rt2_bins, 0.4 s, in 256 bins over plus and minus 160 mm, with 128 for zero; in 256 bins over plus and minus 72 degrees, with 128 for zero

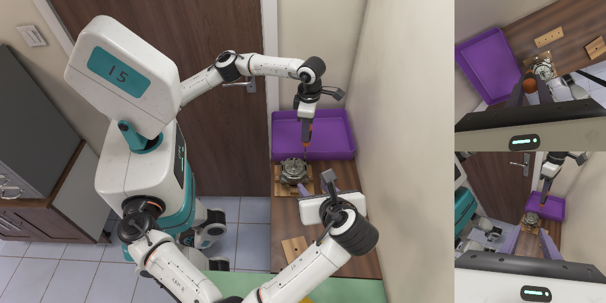R 505 -183 324, -1 77 -64, 100 0 0, 50. L 563 89 229, 0 1 -100, -40 -91 -1, 29. Base. Camera 347 -581 970, -6 66 -75, 99 -8 -15

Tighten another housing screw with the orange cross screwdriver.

0 128 128 128 128 128 128 156 128 129 129 128 128 49 255 128 128 128
